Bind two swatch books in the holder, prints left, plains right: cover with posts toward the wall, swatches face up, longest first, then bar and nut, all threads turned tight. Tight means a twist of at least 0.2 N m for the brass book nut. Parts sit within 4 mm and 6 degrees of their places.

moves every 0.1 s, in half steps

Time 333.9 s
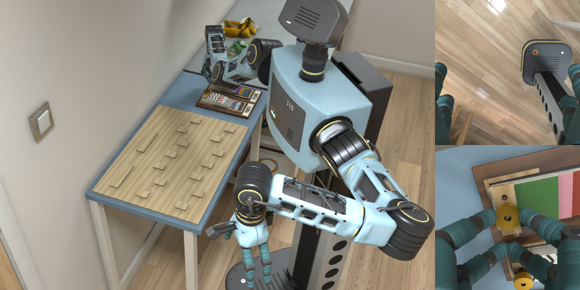C542 R502807695500600500578500437019t518483631i519517631m481506627r481495627e513750620 L517724409500600500466500594112t519566631i519434631m481434631r481566631e590690400

R492498509500582500500t500499500i500501500m500501500r500499500
R497498506500546500500t500497500i500503500m500503500r500497500
R499498503t500495500i500505500m500505500r500495500
Rt500494500i500505499m500511502r500489502
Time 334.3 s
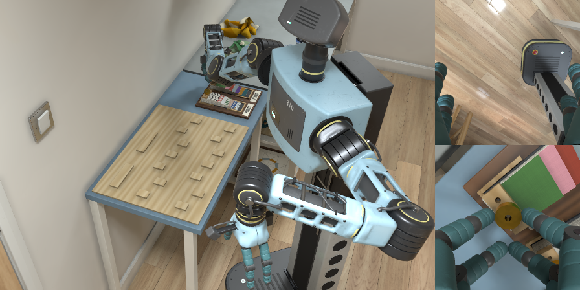C542 R500807696500600500549500413026t518479631i519521632m481509628r481492628e510748621 L517724409500600500466500594112t519566631i519434631m481434631r481566631e590690400

Rt500497500i500503499m500512503r500488503
Rm500510503r500489503
Rt500501500i500499500m500506502
R503498498500488500500i500499500m500504501r500496501
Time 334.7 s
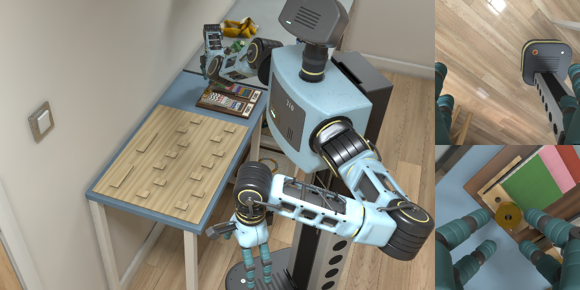C542 R500807696500600500549500413032t518476631i519524631m481520631r481479631e510748621 L517724409500600500466500594112t519566631i519434631m481434631r481566631e590690400

R506496494500466500500
R509494492500432500500
R515492489500398500500r500499500
R518494487500374500500
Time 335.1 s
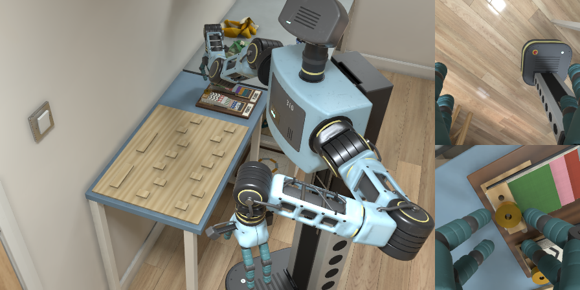C542 R501806695500600500574500433030t518477631i519523631m481522631r481478631e512750620 L517724409500600500466500594112t519566631i519434631m481434631r481566631e590690400

R522496490500362500500
R524500493500358500500
R525500499500356500500e554520506
R525500504498356501500
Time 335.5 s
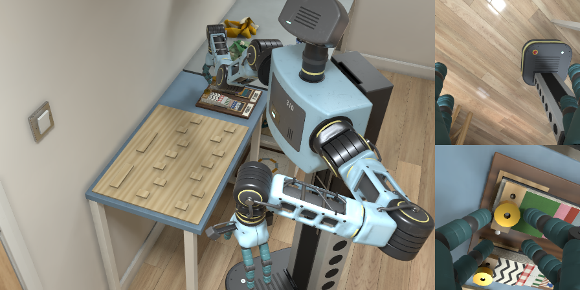C542 R505806694501600500600499508030t518477631i519523631m481523631r481477631e519754619 L517724408500600500466500594112t519566631i519434631m481434631r481566631e590690400

R524498509498356501500
R520500511498356501500
R516500516498356501500
R513500518498356501500
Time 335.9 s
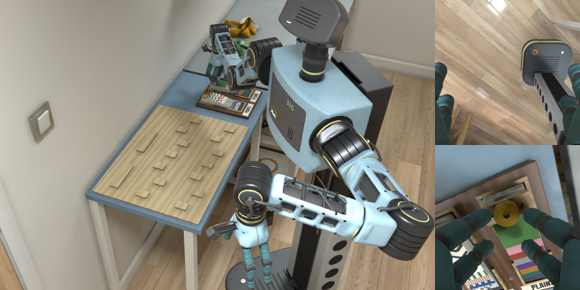C542 R508806696501600500561500579030t518477631i519523631m481523631r481477631e527754622 L517724409500600500466500594112t519566631i519434631m481434631r481566631e590690400

R509498520501358502500
R505498520501358502500
R500500521501358502500
R496498521500356500500
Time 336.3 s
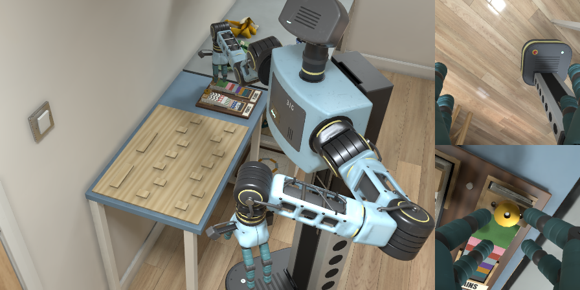C542 R509806699500600500482500598030t518477631i519523631m481523631r481477631e533751627 L517724409500600500466500594112t519566631i519434631m481434631r481566631e590690400

R492498518500356500500
R488498516500356500500
R485500511498358501500
R483498510500358500500
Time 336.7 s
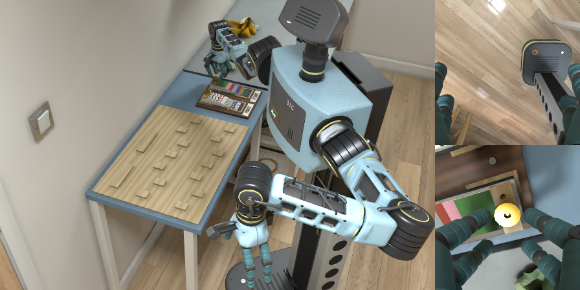C542 R507806702500600501415500553030t518477631i519523631m481523631r481477631e536746631 L517724409500600500466500594112t519566631i519434631m481434631r481566631e590690400

R481498504500356500500
R481498499500356500500
R481502495500356500500
R482504492500358500500
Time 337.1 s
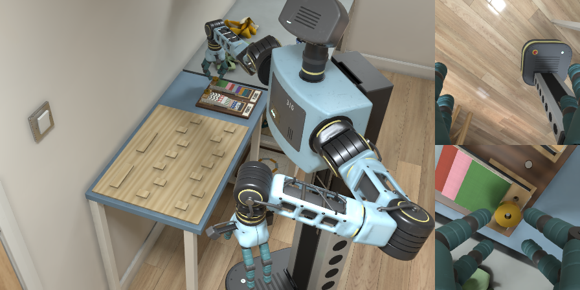C542 R503806702500600500404500472030t518477631i519523631m481523631r481477631e536743634 L517724409500600500466500594112t519566631i519434631m481434631r481566631e590690400

R484504488500356500500
R486504483498356501500
R491502480498356501500
R495500480500374500500t500505500i500495500m500495500r500505500
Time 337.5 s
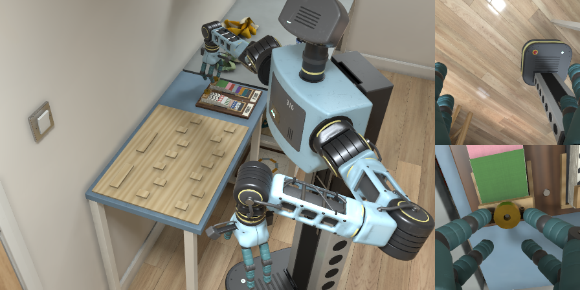C542 R500807700500600500456500410030t518477631i519523631m481523631r481477631e539742635 L517724409500600500466500594112t519566631i519434631m481434631r481566631e590690400

R500498484500402500500
R501498490500438500500t500505500i500495500m500495500r500505500
Rt500499500i500495500m500495500r500505500
Rt500503499i500495499m500496499r500504499
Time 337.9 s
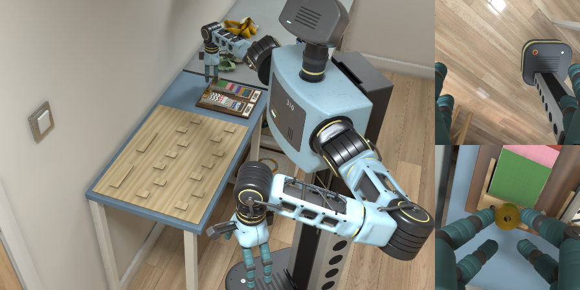C542 R500807698500600501501501400022t518481631i519519631m481517631r481483631e542742635 L517724409500600500466500594112t519566631i519434631m481434631r481566631e590690400

Rt500509497i500486495m500488495r500512495
Rt500516494i500479491m500481491r500520491
Rt500516493i500477489m500481490r500519490
R502498499500504500500t500517494i500476489m500487494r500513494
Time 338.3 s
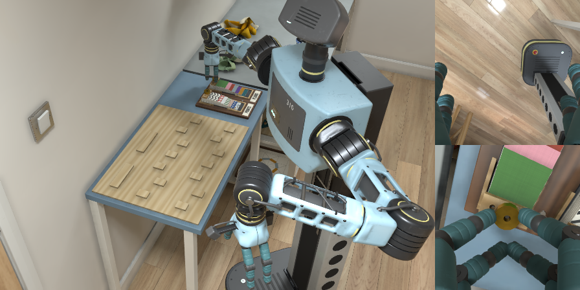C542 R500807698500600500501500400019t518483630i519517631m481506627r481494627e542742635 L517724409500600500466500594112t519566631i519434631m481434631r481566631e590690400

R502498503500524500500
R502498508500550500500
R505498513500588500500
R507498517500618500500
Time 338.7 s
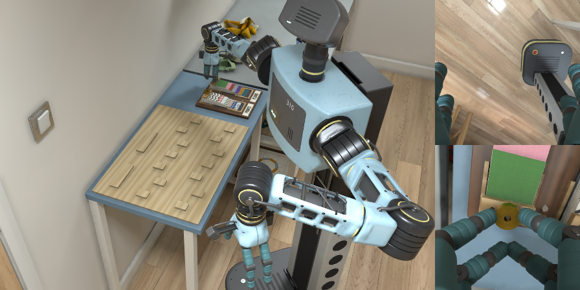C542 R500807699500600500477500403018t518483631i519517631m481506627r481494627e540742635 L517724409500600500466500594112t519566631i519434631m481434631r481566631e590690400

R512498516501638502500
R515498514501646502500
R519498512500648500500
R521498509500648500500
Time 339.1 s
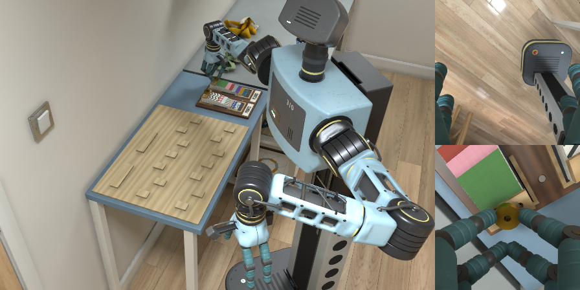C542 R502807702499600500413500450018t518483631i519517631m481506627r481494627e537742634 L517724409500600500466500594112t519566631i519434631m481434631r481566631e590690400

R524498505500648500500
R525498499500648500500e496522484
R524498493500648500500
R522500490500648500500
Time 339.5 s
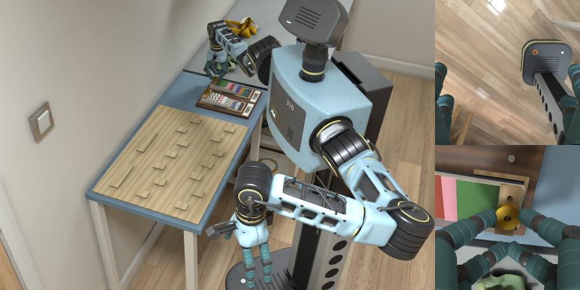C542 R506807703500600500403499523018t518483631i519517631m481506627r481494627e536745632 L517724409500600500466500594112t519566631i519434631m481434631r481566631e590690400

R520500486500646500500
R516498484500646500500
R513498479500648500500
R508500477500648500500
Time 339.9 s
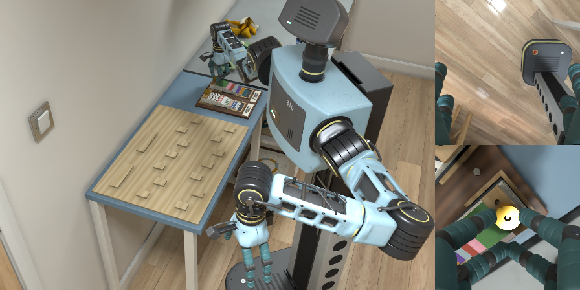C542 R509807700500600500463499593018t518483631i519517631m481506627r481494627e535750628 L517724409500600500466500594112t519566631i519434631m481434631r481566631e590690400

R503500477500648500500
R499498478498648501500
R494498478498648501500
R491498480500648500500
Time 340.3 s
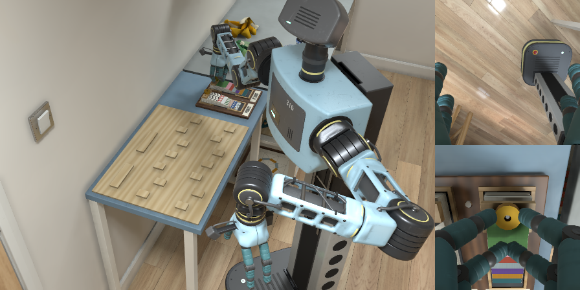C542 R508807696499600500546500589018t518483631i519517631m481506627r481494627e530754623 L517724409500600500466500594112t519566631i519434631m481434631r481566631e590690400

R487500482500648500500
R483500487500648500500
R482498492500648500500
R480498498500648500500
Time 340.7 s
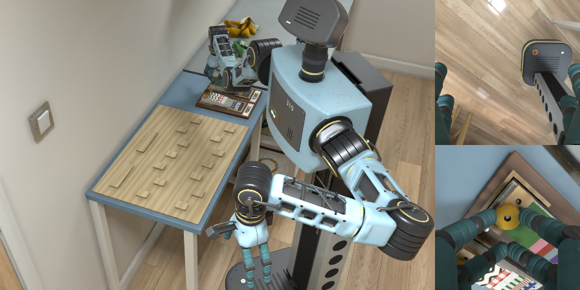C542 R505807694499600500597500522018t518483631i519517631m481506627r481494627e521755619 L517724409500600500466500594112t519566631i519434631m481434631r481566631e590690400

R480498502500646500500
R481498504498646501500
R483498510500646500500
R486498512500642500500t500512496i500481492m500491496r500509496
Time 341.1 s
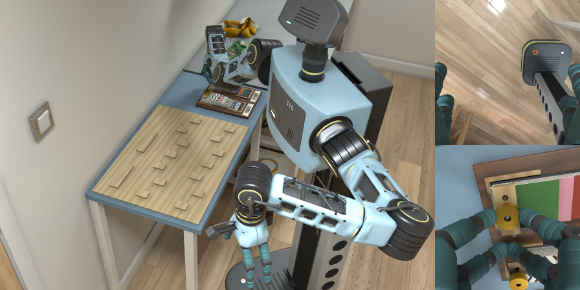C542 R502807695499600500581501441018t518483631i519517631m481506627r481494627e513751619 L517724409500600500466500594112t519566631i519434631m481434631r481566631e590690400

R489498513500616500500t500504499i500493498m500497499r500503499
R494498510500584500500t500499500i500501500m500501500r500499500
R499498505500546500500t500497500i500503500m500503500r500497500
R501498502500522500500t500495500i500505500m500505500r500495500
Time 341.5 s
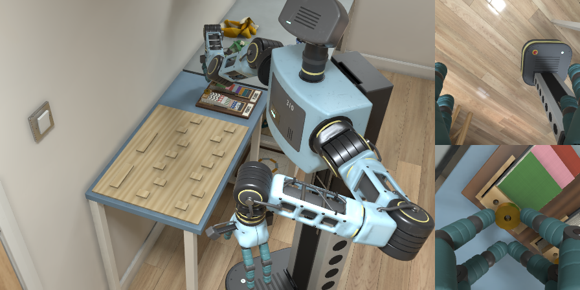C542 R501807697500600500537500407023t518481631i519519631m481507628r481492628e510747621 L517724409500600500466500594112t519566631i519434631m481434631r481566631e590690400

Rt500494500i500506500m500511502r500489502
Rt500496500i500503500m500512503r500488503
Rt500499500m500510503r500490503
Ri500499500m500507502r500493502
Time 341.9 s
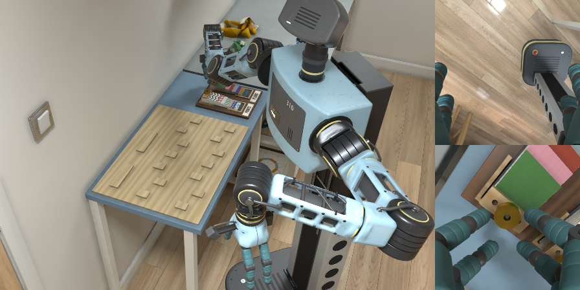C542 R500807697500600500534500406032t518476631i519524631m481519630r481481630e510747621 L517724409500600500466500594112t519566631i519434631m481434631r481566631e590690400

R502498499500486500500
R504494495500466500500
R507492492500432500500
R514492488500400500500m500501500
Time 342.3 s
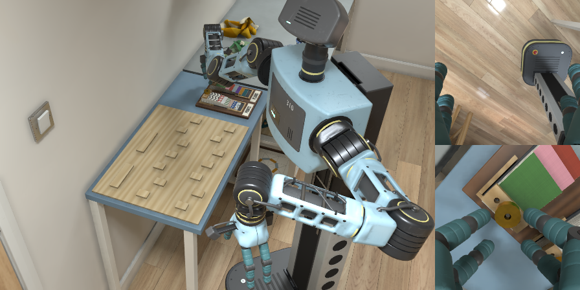C542 R501806696500600500549500413031t518476631i519523631m481522631r481478631e510748620 L517724409500600500466500594112t519566631i519434631m481434631r481566631e590690400

R515496487500376500500
R520498486500364500500
R522500490500360500500
R523500496500358500500e552522502
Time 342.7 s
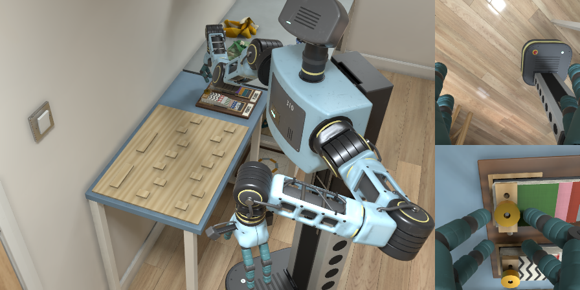C542 R503806694500600501595500470031t518476631i519523631m481523631r481478631e515753618 L517724408500600500466500594112t519566631i519434631m481434631r481566631e590690400

R523500500500358500500
R524498505498358501500
R523500508498360501500
R520500511498360501500
